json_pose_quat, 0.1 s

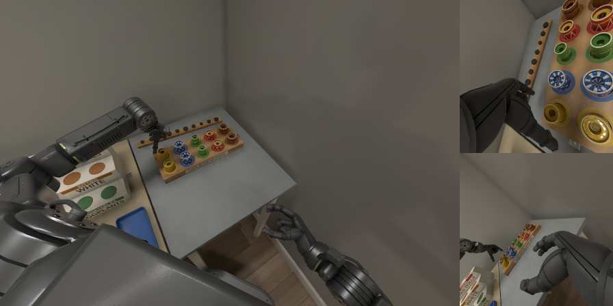R 305 0 149, -8 99 -14, 97 4 -25, 55, tips 12 6 104, 20 73 106, 6 73 105, -9 34 55, -18 32 50. L 453 466 95, -28 7 -96, -93 -29 25, 60, tips 13 10 103, 13 -89 104, 5 -36 63, -8 -34 55, -18 -33 50. Base. Head 22 51. Camera 116 35 618, 59 23 -77, 37 -93 1
{"right": {"position": [0.305, 0.000, 0.149], "rotation": [0.533, -0.579, -0.485, -0.381], "gripper": 0.055, "thumb": [0.012, 0.006, 0.104], "index": [0.020, 0.073, 0.106], "middle": [0.006, 0.073, 0.105], "ring": [-0.009, 0.034, 0.055], "little": [-0.018, 0.032, 0.050]}, "left": {"position": [0.453, 0.466, 0.095], "rotation": [0.055, 0.790, -0.595, -0.134], "gripper": 0.060, "thumb": [0.013, 0.010, 0.103], "index": [0.013, -0.089, 0.104], "middle": [0.005, -0.036, 0.063], "ring": [-0.008, -0.034, 0.055], "little": [-0.018, -0.033, 0.050]}, "base": [0.000, 0.000, 0.000], "head": [0.384, 0.884]}

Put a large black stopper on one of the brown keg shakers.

{"right": {"position": [0.309, -0.003, 0.148], "rotation": [0.535, -0.579, -0.484, -0.381], "thumb": [0.012, 0.005, 0.104], "middle": [0.005, 0.072, 0.105]}, "left": {"position": [0.456, 0.463, 0.095], "rotation": [0.054, 0.790, -0.595, -0.137], "thumb": [0.012, 0.010, 0.103]}, "base": [0.030, -0.021, -0.092], "head": [0.381, 0.884]}
